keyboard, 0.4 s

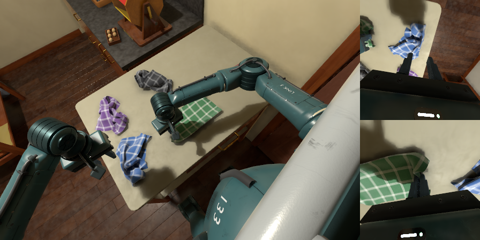R -97 653 270, 0 100 -1, -79 0 -61, 3. L -275 492 115, -2 100 1, -83 -1 -56, 37. Base. Camera 1505, -8 90 43, 100 9 0

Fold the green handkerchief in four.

R> d10 r28 w8 k1 j1 x3
